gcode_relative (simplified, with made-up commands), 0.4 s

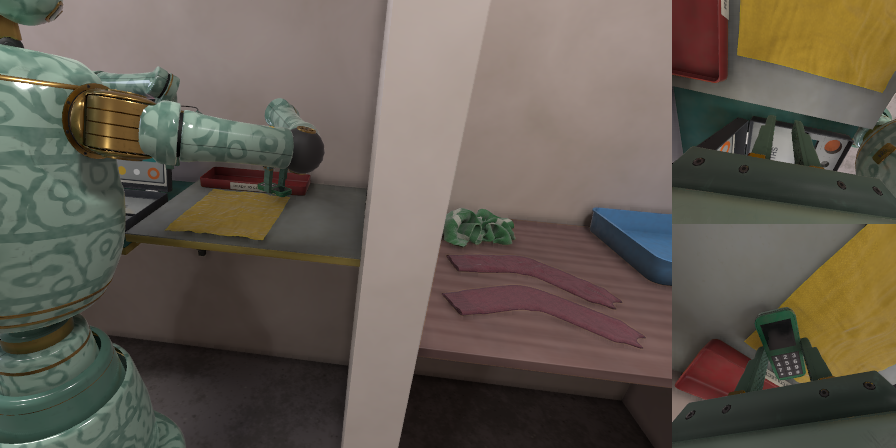R 548 -271 120, 6 14 -99, -96 29 -1, 45. L 440 -3 174, 0 0 -100, -97 -24 0, 24. Base. Camera -387 -776 499, 86 28 -42, 34 -94 7

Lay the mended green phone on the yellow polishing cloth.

T1 G91 G1 X-52.7 Y54.6 Z-17.6 A-0.3 B-0.1 C24.1 S40.0
